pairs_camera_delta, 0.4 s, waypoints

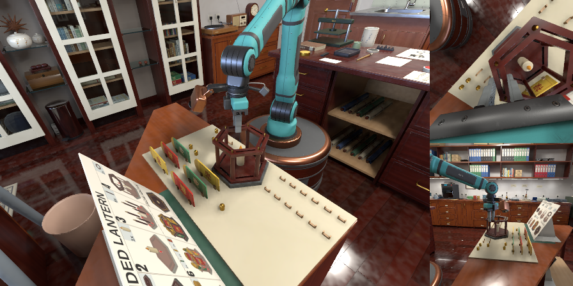R 79 -58 759, 5 81 59, 10 58 -81, 25. Base. Camera 546, -5 -81 -58

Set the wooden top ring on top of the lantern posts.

position x=+0 y=+1 z=+0 grip=+19
